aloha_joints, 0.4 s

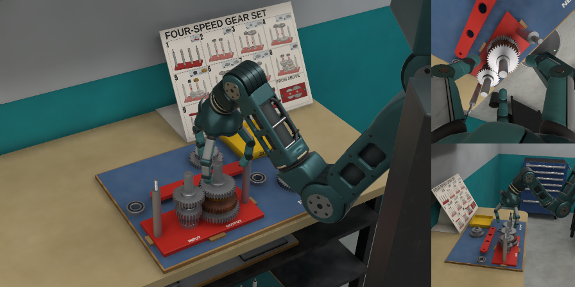R joints -57 19 119 -11 -100 -169, 322 336 164, 0 0 -100, -77 -64 0, 91, tips 0 -54 152, 47 27 152, -47 27 153. Torso joints 758. Base. Camera -778 336 989, 82 0 -58, 2 -100 2
[-0.997, 0.340, 2.080, -0.197, -1.739, -2.944, 0.62, 0.000, -0.054, 0.152, 0.047, 0.027, 0.152, -0.047, 0.027, 0.153, 0.758, 0.000, 0.000, 0.000]

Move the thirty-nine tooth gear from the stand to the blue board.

[-0.998, 0.247, 1.985, -0.193, -1.557, -2.905, 0.48, 0.000, -0.042, 0.152, 0.035, 0.021, 0.152, -0.037, 0.021, 0.153, 0.758, 0.000, 0.000, 0.000]
